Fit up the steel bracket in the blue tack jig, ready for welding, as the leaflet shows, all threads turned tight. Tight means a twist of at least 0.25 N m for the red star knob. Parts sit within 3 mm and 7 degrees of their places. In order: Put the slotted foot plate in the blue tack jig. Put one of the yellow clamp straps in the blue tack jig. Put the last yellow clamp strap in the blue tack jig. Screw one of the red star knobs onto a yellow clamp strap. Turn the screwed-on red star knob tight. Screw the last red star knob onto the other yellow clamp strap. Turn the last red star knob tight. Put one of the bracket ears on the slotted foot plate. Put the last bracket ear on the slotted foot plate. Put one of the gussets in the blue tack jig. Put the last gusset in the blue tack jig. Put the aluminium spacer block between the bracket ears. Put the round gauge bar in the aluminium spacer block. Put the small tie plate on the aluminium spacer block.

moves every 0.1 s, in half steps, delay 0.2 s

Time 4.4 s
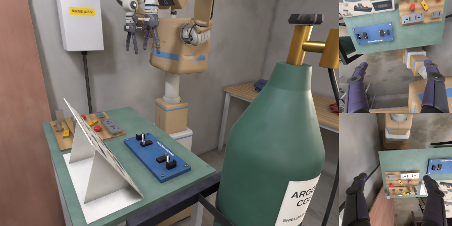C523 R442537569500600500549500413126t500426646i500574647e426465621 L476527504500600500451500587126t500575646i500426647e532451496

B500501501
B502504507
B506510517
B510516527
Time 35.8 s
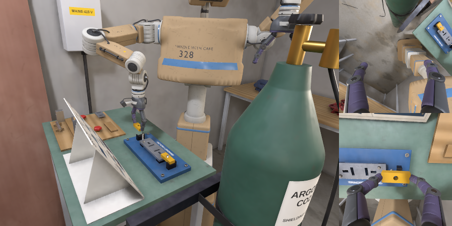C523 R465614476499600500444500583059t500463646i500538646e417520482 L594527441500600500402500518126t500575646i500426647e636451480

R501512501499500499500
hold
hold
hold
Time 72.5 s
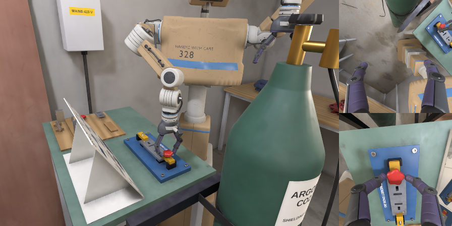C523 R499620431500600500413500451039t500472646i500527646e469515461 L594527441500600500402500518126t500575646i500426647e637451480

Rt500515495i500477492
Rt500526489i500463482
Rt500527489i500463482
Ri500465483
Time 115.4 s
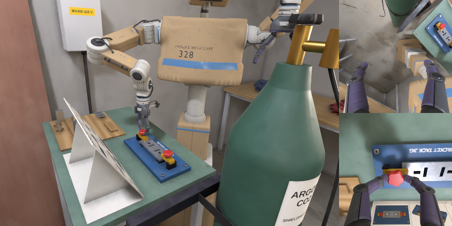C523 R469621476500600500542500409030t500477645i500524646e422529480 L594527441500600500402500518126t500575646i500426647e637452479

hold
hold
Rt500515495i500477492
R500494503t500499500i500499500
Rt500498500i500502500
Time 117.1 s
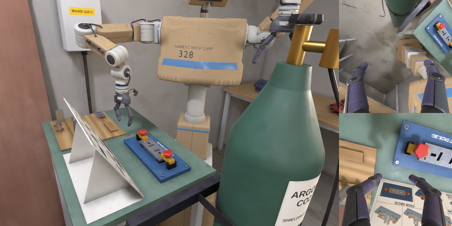C523 R443608477501600500577499436062t500460646i500539647e404515499 L594527441500600500402500518126t500575646i500426647e637452479

R403488507500424500500
R401486506500424503500
R401486506500424503500
R400484507499422501500
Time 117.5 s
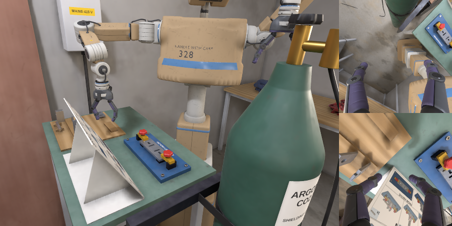C523 R421606478501600500599499487062t500460646i500539647e397512517 L594527441500600500402500518126t500575646i500426647e637452479

R405488507499426501500e495490526
R418500505500434503500
R438514505500450503500
R465520502499470504500
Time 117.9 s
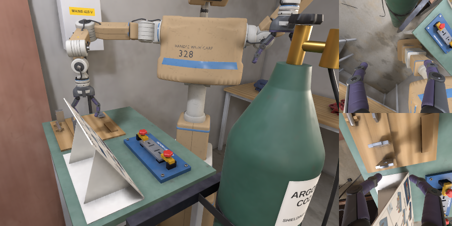C523 R399604479501600500591499541062t500460646i500539647e395511526 L594527442500600500402500518126t500575646i500426647e637451479

R490520502
R501510501499498501500
hold
hold
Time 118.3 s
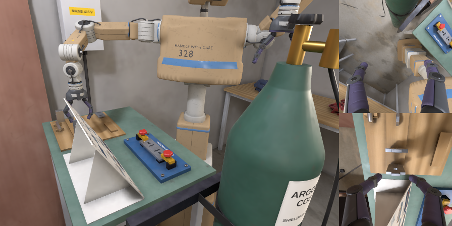C523 R393609479500600500582500557062t500460646i500539647e395512526 L594527441500600500402500518126t500575646i500426647e637451479

hold
hold
R504496501
R506496500
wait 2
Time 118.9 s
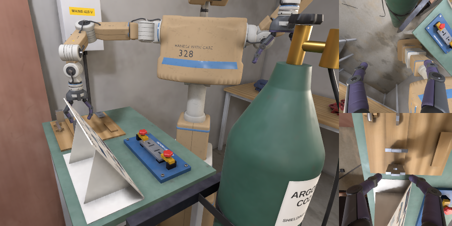C523 R393609479500600500582500557062t500460646i500539647e395512526 L594527441500600500402500518126t500575646i500426647e637451479

hold
R503504503
R501514501
R501524501501500501500
R501532501
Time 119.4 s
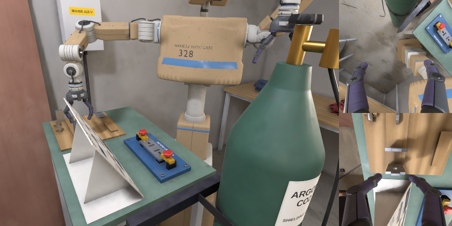C523 R393609479500600500582500557062t500460646i500539647e395512526 L594527441500600500402500518126t500575646i500426647e637451479

R501528501
R503518503t500505500i500495500
R503508503
Rt500505500i500495500
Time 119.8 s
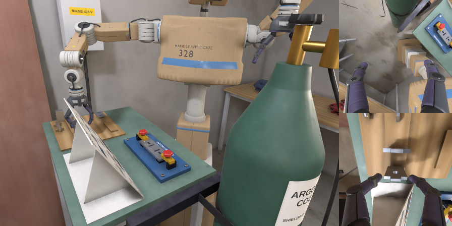C523 R393616479500600501582500557062t500460646i500539647e396514522 L594527441500600500402500518126t500575646i500426647e637451479

R501498501t500505500i500495500
R501498501t500505500i500495500
R503500503t500505499i500492499
R503500503t500516496i500475493
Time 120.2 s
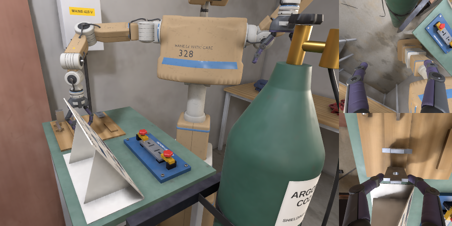C523 R393618479500600500582500557051t500467646i500534647e396515522 L594527441500600500402500518126t500575646i500426647e637451479

Rt500527490i500460484
R501494501t500531488i500456481
R501484501t500531488i500456481
R506472503
R520456508t500530489
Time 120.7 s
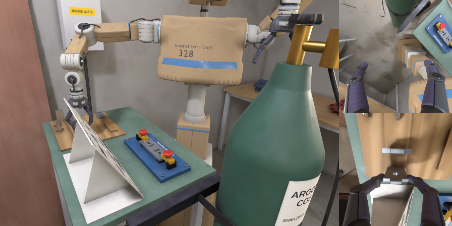C523 R393618479500600500582500557047t500469645i500532646e396515522 L594527441500600500402500518126t500575646i500426647e637451479

R539444514
R567456522
R590476527
R602486517
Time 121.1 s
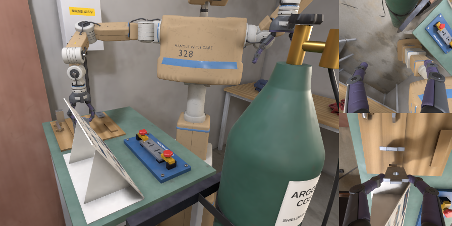C523 R397610480500600500582500557047t500469645i500532646e395512526 L594527441500600500402500518126t500575646i500426647e637451479

R606490501e506494453 Le497502497
R604490480e510490422
R602488464e521492405
R599488456e531496394
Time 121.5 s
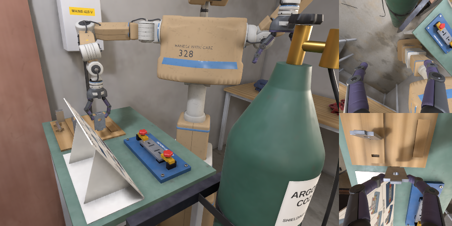C523 R417607483499600500582501557047t500469645i500532646e395512524 L594527442500600500402500518126t500575646i500426647e637451479

R598488455e541496396
R599488453e551496397
R596488453e558492403
R598488452
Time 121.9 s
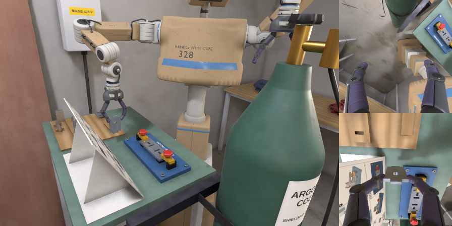C523 R438605474499600500582501557047t500469645i500532646e402511502 L594527441500600500402500518126t500575646i500426647e637452479

R598488452
R596488453
R592490455
R593490453
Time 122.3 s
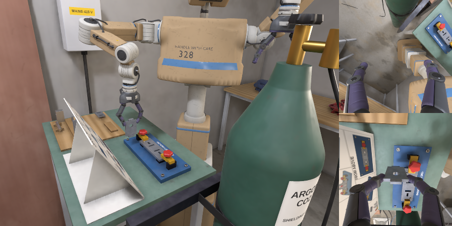C523 R459604463499600500582500557047t500469645i500532646e416510482 L594527441500600500402500518126t500575646i500426647e637452479

R593490453
R578500461e577502460
R564514470e567510470
R535522483e539518485
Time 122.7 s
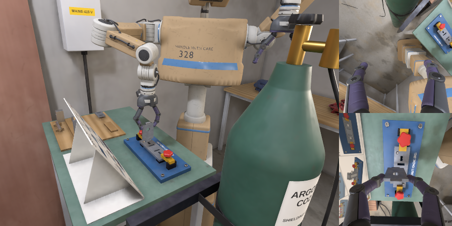C523 R479602453499600501582500557047t500469645i500532646e434510469 L594527441500600500402500518126t500575646i500426647e637452479

R513520495e517516494
R500512500
R497506503
R497504503499500499500
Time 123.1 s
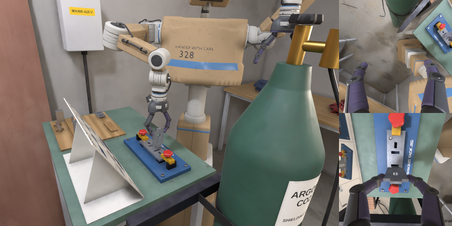C523 R488607448499600501582500557047t500469645i500532646e444513465 L594527441500600500402500518126t500575646i500426647e637452479

hold
R500498503
hold
hold
